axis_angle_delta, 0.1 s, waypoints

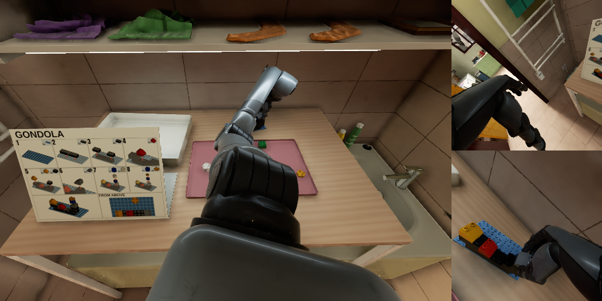R 108 -862 84, 2 2 -100, 53 -84 0, 25, tips 17 25 124, 25 67 125, 6 67 124, -13 42 57. L 552 87 349, 0 0 -100, -100 0 0, 96, tips 17 13 122, 29 -106 123, 6 -107 125, -18 -107 121. Base. Head -75 45. Camera 72 -78 594, 19 -69 -70, -96 -27 0

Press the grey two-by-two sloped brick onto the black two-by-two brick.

right position: -0.2 -0.1 -0.1; rotation: -0.56 0.44 0.70 0.8; gripper: 1.2; thumb: 0.3 2.9 -1.0; index: -0.1 -1.6 -0.5; middle: 0.0 -1.5 -0.6; ring: 0.0 -0.1 0.0
left position: 0.0 0.0 0.0
base: 0.0 0.0 0.0
head: 0.3 0.0
